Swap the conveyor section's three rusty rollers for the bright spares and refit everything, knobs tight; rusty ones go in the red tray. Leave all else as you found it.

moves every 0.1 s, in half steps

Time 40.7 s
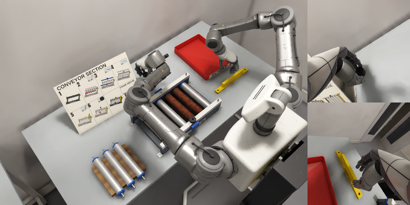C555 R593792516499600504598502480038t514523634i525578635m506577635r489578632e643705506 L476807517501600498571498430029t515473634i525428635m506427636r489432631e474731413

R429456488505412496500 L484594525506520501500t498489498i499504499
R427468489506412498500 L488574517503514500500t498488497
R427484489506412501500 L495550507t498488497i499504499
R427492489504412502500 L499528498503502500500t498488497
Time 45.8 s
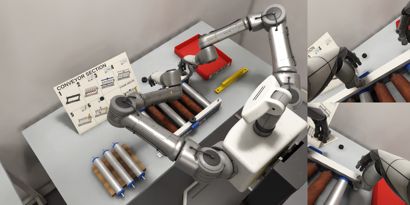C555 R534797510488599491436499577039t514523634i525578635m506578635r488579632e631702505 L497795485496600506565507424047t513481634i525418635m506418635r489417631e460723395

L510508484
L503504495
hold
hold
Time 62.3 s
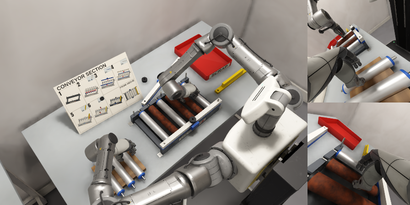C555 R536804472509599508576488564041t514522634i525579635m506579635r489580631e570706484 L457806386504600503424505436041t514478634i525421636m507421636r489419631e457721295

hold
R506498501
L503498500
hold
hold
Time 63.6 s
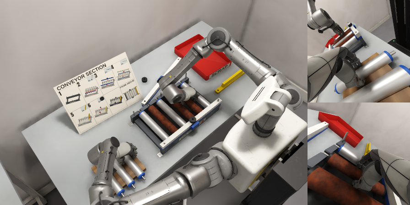C555 R536812472510599508576488564039t514522634i525579635m506575634r489580631e568712484 L457815386504600503424505435041t514477634i525421636m507421636r489419631e456725297

hold
Rm500506501
Ri500498500m500503501r500498500
Ri500495500m500502501r500495500
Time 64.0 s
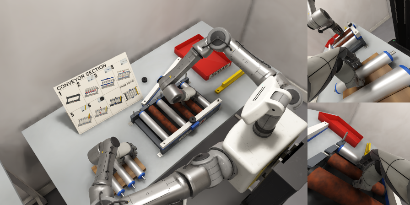C555 R536812472510599508576487564038t514523634i525578635m506576634r489579631e568712484 L457815386503600503424505435041t514478634i525421636m507421636r489419631e456725297

Rr500495500
Ri500495500r500495500
Rt501508499i500497499m500500501r500498500 Lt500501500
Rt502525494i499488497m500496499r500497499
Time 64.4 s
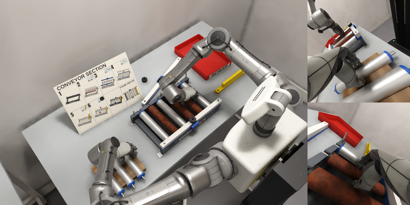C555 R536812472510599508576487564036t514523634i525575635m506574635r489575632e568712484 L457815386503600503424505435041t514478634i525421636m507421636r489419631e456725297

Rt504540486i498480493m500491497r500494498
Rt505544482i498477492m500490496r500493498
Rt505544482i498477492m500488496
Rt505543482
Rt505543482
Rt505543482 Lt500502501
Rt505543482
Rt505543482 Lt500500501i500503500m500502500r499502500
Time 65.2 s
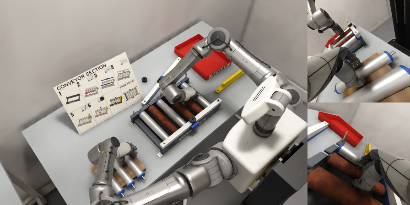C555 R536812472510599508576488564033t514525634i525574635m507574634r489575631e568712484 L457815386503600503424505435041t514478634i525421636m507421636r489419631e456725297

Rt505543482 Lt501496500i500506500m500506500r499505500
Rt505543482 Lt501494500i500506500r500505500
Rt505543482 L503500500t501494500i500507500m500506500r500505500
Rt505543483m499488496 Lt501494500i500502500m500506500r500505500
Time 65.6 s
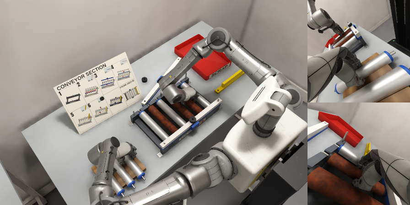C555 R536812472510599508576488564033t514525634i525574635m507574634r489575631e568712484 L457815386503600503424505435034t514476635i525426636m507426636r489424631e456725297

Rt505543482 Lt500496499i500503499m500501499r500507500
Rt505543482 Lt501491498i500505498m500502499r500506500
Rt505543482 Lt501491498
Rt505543482 Lt501490498i500506499m500503499r500502499
Rt505543482 Lt501491498
Rt505543482 Lt501491498
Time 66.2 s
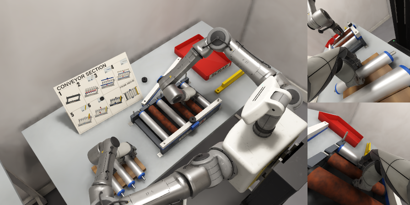C555 R536812472510599508576488564033t514525634i525574635m506574634r489575631e568712484 L457815386504600503424505435031t514475634i525428636m507427635r489430631e456725297

Rt505543482
Rt505543482
Rt505543482
R506498501504500505500t505543482 L501500502
R507492499508500507500t505543482 L498500504
R507484499512500511500t505543482 L493500511
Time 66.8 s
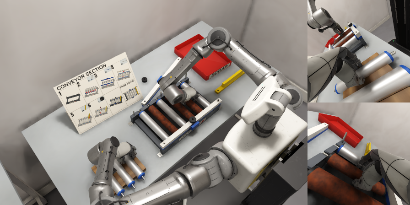C555 R537811472507599510576488564033t514525634i525574635m507574634r489575631e568711484 L457815386504600503424505435031t514475634i525428636m507427635r489430631e456725297

R506476498513500513500t505543482 L485500520
R507474497513500513500t505543482 L473500534
R505478496512500508500t505543483 L464500544e477530542
R502486499507500505500t505543483 L462500548e476530547
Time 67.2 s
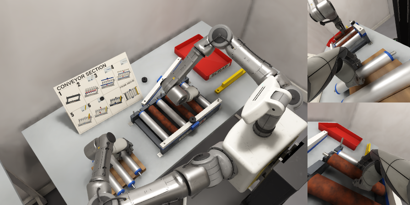C555 R537807472499598519577488563033t514525634i525574635m506574635r489575631e568707482 L452815393504600503424505435031t514475634i525428636m507427635r489430631e453730302

R500492503504500502500t505543483 L460500550
R494494512t505543483 L460498550
R487492518t505543483 L462500548
R483492521t505543483 L470500539
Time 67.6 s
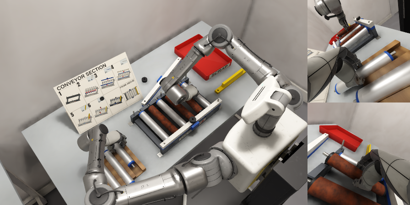C555 R535806474499598521577488563033t514525634i525574635m506574635r489575631e568706482 L443815403504600503424505436031t514475634i525428636m507427635r489430631e448736312

R483488521t505543483 L480500529
R490476516498500501500t505543483 L488498514
R495462509t505543482 L498498504
R500448503500500500500t505543482
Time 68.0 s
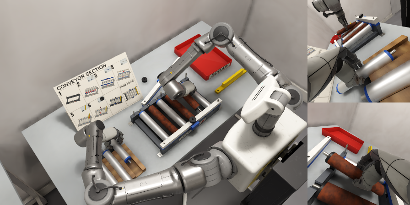C555 R532802478498598520577488563033t514525634i525574635m506574635r489575631e570704483 L439815407504600503424505436031t514474634i526427636m507427635r489431631e447738315

R502440499t505543482
R502454499t505543482
R503476500t505543482
Rt504543482
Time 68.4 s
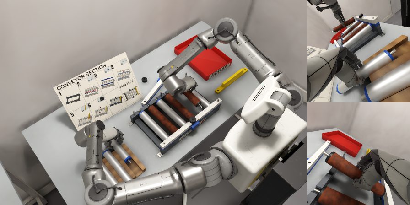C555 R532793478499598520577488563033t514525634i525574635m506574635r489575631e572698482 L440815407504600503424505435031t514474634i526428636m507428635r489431631e447738315

Rt504543482
R504498499499500498500t504543482 Lr501500500
Rt504543482 Li498507499
Rt504543482
